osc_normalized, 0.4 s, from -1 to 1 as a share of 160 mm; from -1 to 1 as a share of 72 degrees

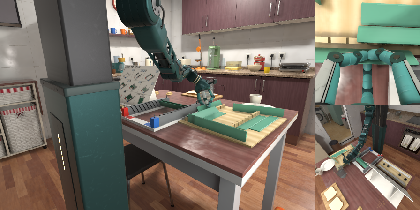R 634 111 38, 1 -40 -92, -88 44 -20, 1, tips 0 -7 147, 7 4 148, -10 6 149. Base. Camera -252 -448 322, 64 73 -26, 75 -66 -2

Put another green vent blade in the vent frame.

[-0.001, -0.045, 0.057, 0.000, 0.000, 0.000, 1.00, 0.000, -0.037, 0.018, 0.043, 0.026, 0.036, -0.044, 0.028, 0.033, 0.000, 0.000, 0.000]
